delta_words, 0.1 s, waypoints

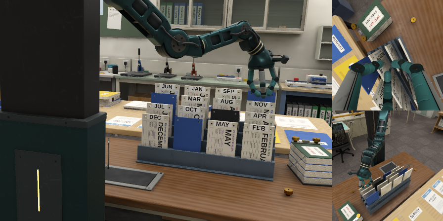R 361 160 1227, 19 98 4, -95 19 -26, 23, tips 0 -20 153, 17 10 152, -17 10 152. Base. Camera 461, 1 19 98, 100 -4 0

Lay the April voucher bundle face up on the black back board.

R right 1 down 1 away 1 tipaway 0 close 1t500501500i500500500m500500500 B500500500
